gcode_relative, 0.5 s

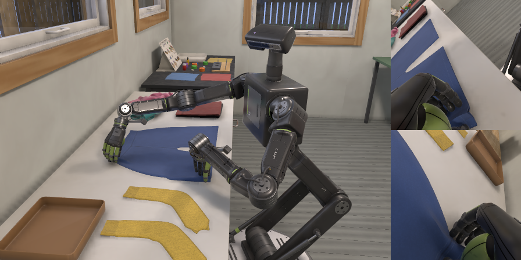R 687 -144 817, 18 -5 -98, 30 95 1, 30, tips 15 21 125, 21 67 126, 4 64 126, -12 66 122, -28 68 109. L 319 93 816, -1 -2 -100, 30 95 -2, 28, tips 15 -25 125, 21 -67 126, 4 -68 125, -12 -66 122, -28 -68 109. Base. Camera 588 1320 1534, -17 -91 -38, -98 18 0

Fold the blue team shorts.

T1 G91 G1 X-1.0 Y-4.4 Z0.3 A0.0 B0.0 C0.0 S9.3
T1 M100 (thumb) 0.3 7.5 0.3
T1 M100 (index) 0.2 -9.4 0.4
T1 M100 (middle) 0.0 -8.4 -0.4
T1 M100 (ring) 0.0 -8.0 0.1
T1 M100 (little) -0.2 -8.1 0.0
T2 G91 G1 X-1.7 Y-4.6 Z-0.2 A0.0 B-0.1 C-0.4 S8.8
T2 M100 (thumb) 0.0 -7.1 0.1
T2 M100 (index) 0.3 7.8 1.1
T2 M100 (middle) -0.1 7.2 0.1
T2 M100 (ring) 0.0 8.0 0.1
T2 M100 (little) 0.3 8.6 0.1
